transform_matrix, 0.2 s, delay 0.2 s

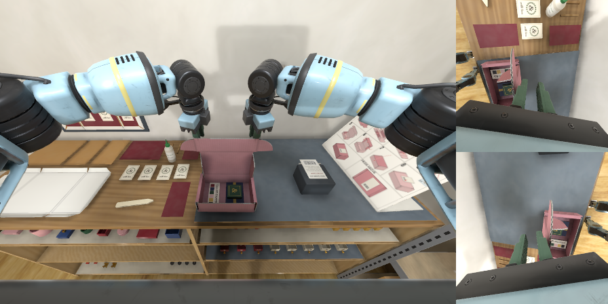R 547 -93 269, 21 0 -98, -94 -27 -20, 20. L 551 101 268, 22 0 -98, 93 -29 21, 20. Base. Head 0 41. Camera 106 0 584, 75 0 -66, 0 -100 0
right matrix: 0.265 -0.941 0.210 0.547 -0.963 -0.270 0.003 -0.093 0.053 -0.203 -0.978 0.269; gripper: 0.020
left matrix: 0.281 0.935 0.218 0.551 0.957 -0.289 0.004 0.101 0.067 0.208 -0.976 0.268; gripper: 0.020
base: 0.000 0.000 0.000
head: -0.002 0.720

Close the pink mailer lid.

right matrix: 0.267 -0.946 0.183 0.472 -0.963 -0.271 0.003 -0.090 0.047 -0.177 -0.983 0.240; gripper: 0.044
left matrix: 0.285 0.940 0.186 0.475 0.957 -0.290 -0.003 0.099 0.051 0.178 -0.983 0.238; gripper: 0.044
